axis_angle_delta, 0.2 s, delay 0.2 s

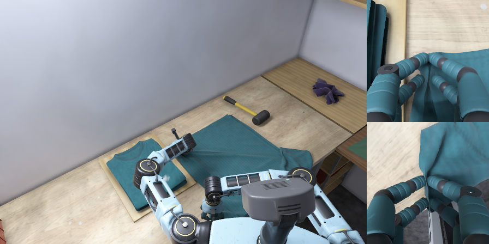R 281 178 929, 0 0 -100, 16 -99 0, 0, tips 18 -9 129, 19 7 129, -19 8 129, -19 -6 129. L 643 418 909, 46 40 -79, 69 -72 4, 0, tips 19 8 131, 19 -6 131, -19 -13 131, -19 14 131. Base. Camera -275 134 2049, 69 17 -71, 20 -98 -5

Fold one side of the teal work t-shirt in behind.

right position: 0.0 0.0 0.0; thumb: 0.0 1.8 -1.0; index: 0.0 -2.8 -1.8; middle: 0.0 -3.0 -2.0; ring: 0.0 2.8 -1.9
left position: 0.0 0.0 0.3; thumb: 0.0 -1.3 -0.5; index: 0.0 1.6 -0.7; middle: 0.0 1.5 -0.6; ring: 0.0 -1.4 -0.5
base: 0.0 0.0 0.0
